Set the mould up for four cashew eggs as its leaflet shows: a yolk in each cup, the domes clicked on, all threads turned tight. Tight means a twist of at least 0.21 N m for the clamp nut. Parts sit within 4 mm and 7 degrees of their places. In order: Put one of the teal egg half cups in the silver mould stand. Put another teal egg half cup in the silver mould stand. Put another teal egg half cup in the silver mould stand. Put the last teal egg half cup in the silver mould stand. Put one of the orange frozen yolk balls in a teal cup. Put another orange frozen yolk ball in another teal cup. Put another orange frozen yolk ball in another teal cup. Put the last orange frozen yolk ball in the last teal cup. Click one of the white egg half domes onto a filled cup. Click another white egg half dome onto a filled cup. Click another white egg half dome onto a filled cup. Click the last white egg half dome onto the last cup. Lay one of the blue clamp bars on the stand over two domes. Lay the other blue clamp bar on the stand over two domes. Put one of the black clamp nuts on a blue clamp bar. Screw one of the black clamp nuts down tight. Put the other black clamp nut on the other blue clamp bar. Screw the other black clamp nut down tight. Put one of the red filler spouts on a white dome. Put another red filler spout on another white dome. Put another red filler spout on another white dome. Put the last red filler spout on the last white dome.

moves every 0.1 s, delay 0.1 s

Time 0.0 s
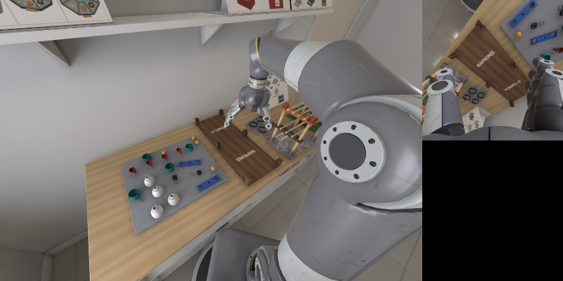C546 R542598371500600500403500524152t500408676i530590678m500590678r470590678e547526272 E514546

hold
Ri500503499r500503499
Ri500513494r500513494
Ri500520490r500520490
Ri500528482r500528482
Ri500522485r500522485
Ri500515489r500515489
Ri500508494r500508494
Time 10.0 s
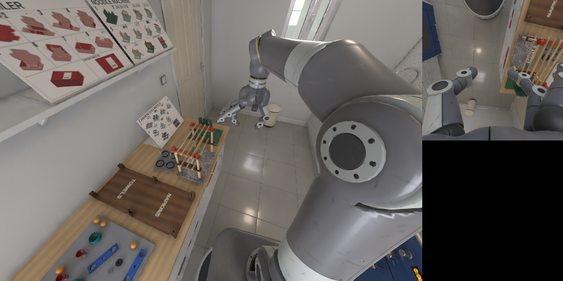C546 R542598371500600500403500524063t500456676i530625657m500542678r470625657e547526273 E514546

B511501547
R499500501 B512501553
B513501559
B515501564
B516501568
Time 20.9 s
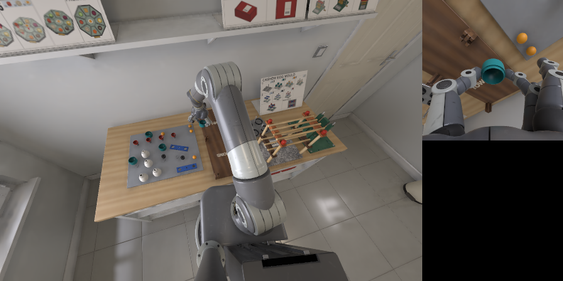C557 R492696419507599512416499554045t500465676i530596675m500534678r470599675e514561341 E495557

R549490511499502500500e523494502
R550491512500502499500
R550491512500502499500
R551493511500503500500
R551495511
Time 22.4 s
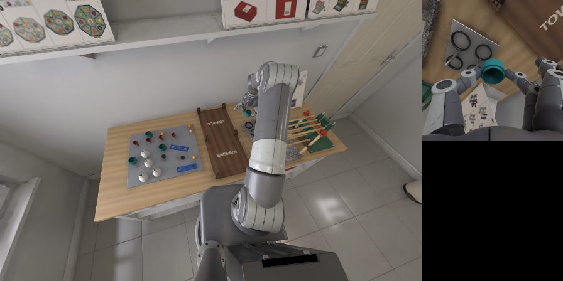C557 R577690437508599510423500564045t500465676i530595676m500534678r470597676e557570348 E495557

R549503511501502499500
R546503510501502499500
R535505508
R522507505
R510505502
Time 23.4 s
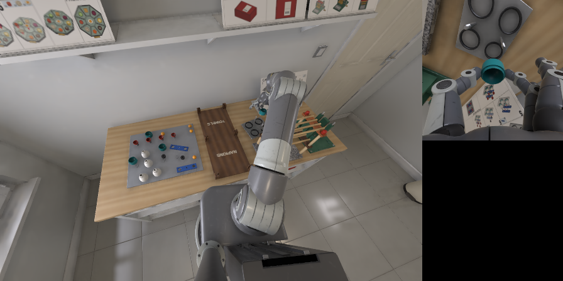C557 R602693443509599511425500566045t500465676i530595676m500534678r470597676e568581351 E495557

R499514500
R499522501
R499527501
R499529500
R499529499500500500500
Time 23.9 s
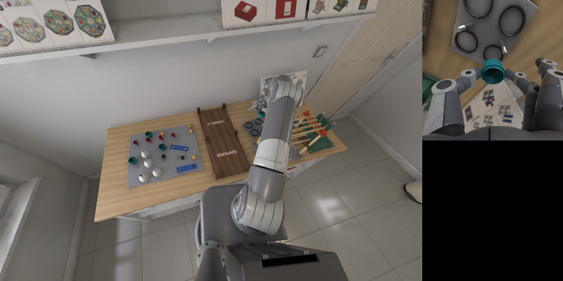C557 R601704443509599510425500566045t500465676i530595676m500534678r470597676e569589353 E495557

R500524500
R500518500
R500509500
hold
R500500500
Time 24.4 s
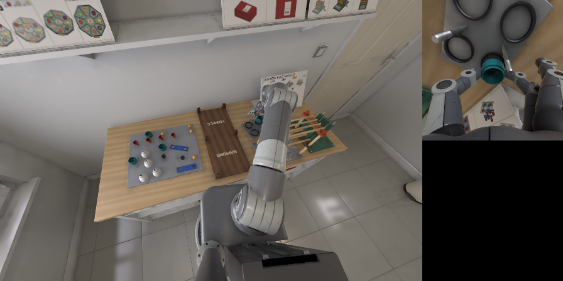C557 R601714443509599510425500566045t500465676i530595676m500534678r470597676e569595355 E495557

hold
hold
R500502499
R500504499
R500506499500500499500
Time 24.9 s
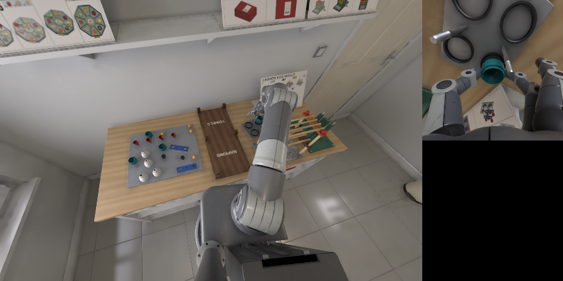C557 R601715443509599510425500566045t500465676i530595676m500534678r470597676e569595355 E495557

R500506500
R500506500
R500505500
R500505500
R500506500
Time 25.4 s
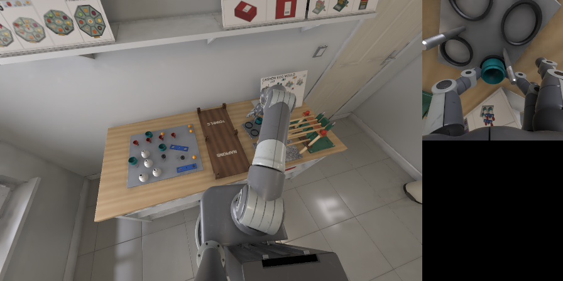C557 R601718443510599510425501566045t500465676i530595676m500534678r470597676e569598356 E495557

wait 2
Rt500507498m500488497r500499500
R500501499t500502499m500496499
R500500499t500499500m500501500r500501500
R500498499t500498500m500502500r500501500
R500490499t500497500m500503500
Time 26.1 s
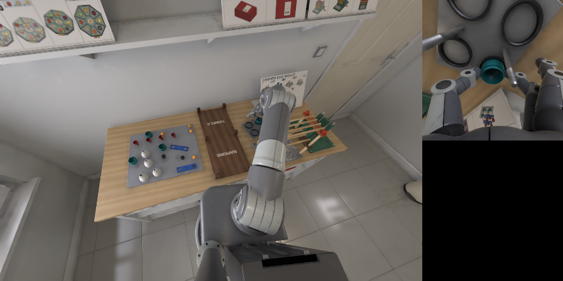C557 R601719443510599511425501566048t500464676i530595676m500535678r470598676e569597356 E495557

R497481499500502500500t500496500m500504500
R485476496500507500500t500492500i500514492m500507500r500513492
R472476491499512501500i500520489m500505500r500520487
R460480487499518501500t500495500i500522487r500520487
R453485484499521501500i500517488r500515489
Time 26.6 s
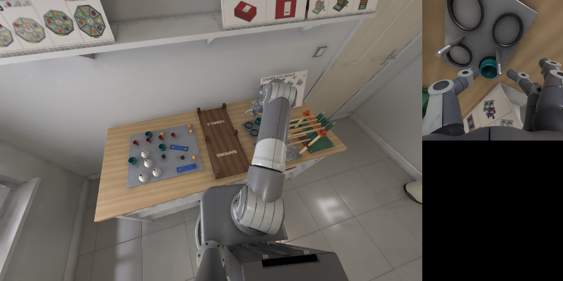C557 R593708440511599509435500576062t500457676i530609669m500542678r470611668e561584354 E495557

R451487484498522501500i500511491r500509493
R451488484498523501500i500507494r500506495
R451489484499522501500
R451488484499522501500i500502498r500502498
R450488484499522501500
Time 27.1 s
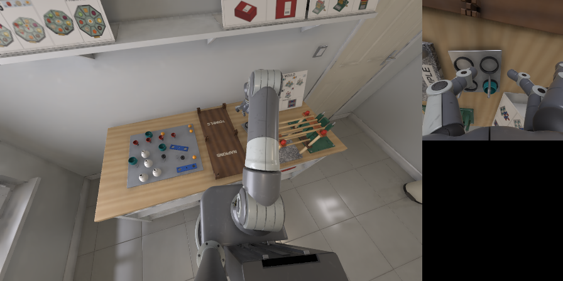C557 R566701431511599504473500596063t500455676i530624658m500542678r470624658e541571351 E495557

R451488484499522501500
R451488484499522501500
R451489483499522502500
R451490484499522502500
R451491484500522501500
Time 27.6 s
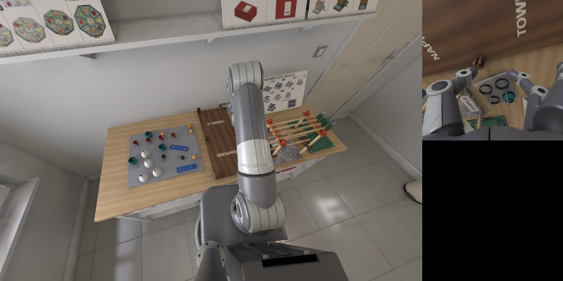C557 R538695422509600499516500599063t500455676i530624657m500542678r470625657e523563345 E495557

R451492483500522501500
R451493483500522501500
R450495484500522501500
R450497484500522501500
R450498483500523501500
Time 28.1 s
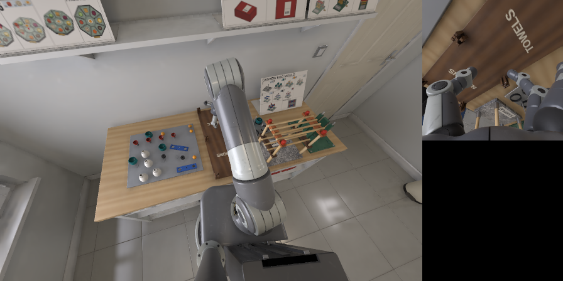C557 R510691413506600496557500582063t500455676i530624657m500542678r470625657e506560338 E495557

R451499483500523501500
R450500483501522501500
R450502483501522501500e469503483
R449504483501522501500
R450505483501522501500
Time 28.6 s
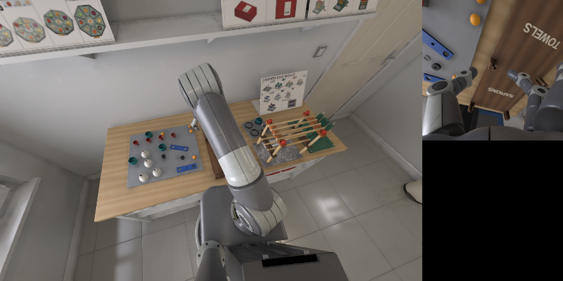C557 R482691403503600495587500550063t500455676i530624657m500542678r470625657e490561329 E495557

R451506483501523501500
R451506483501523501500
R451507483501522500500
R450508483501522500500
R450508483501522500500
